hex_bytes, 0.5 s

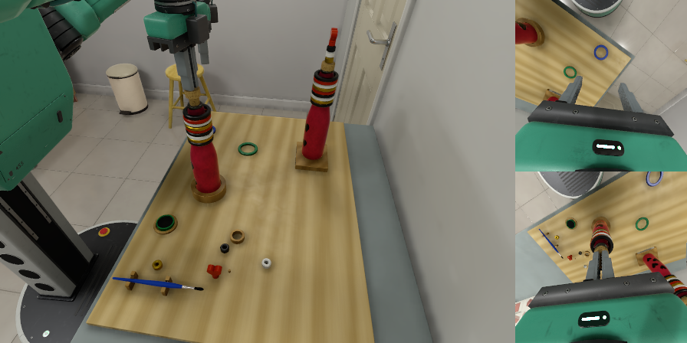R -124 233 490, 1 100 0, 39 -1 92, 5. L -144 281 761, -1 100 0, -23 0 97, 70. Base. Camera 542, 0 69 73, 100 -1 0

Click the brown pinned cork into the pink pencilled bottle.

7FD7FF8DA800800800FFF8008008008008008005C2800800800
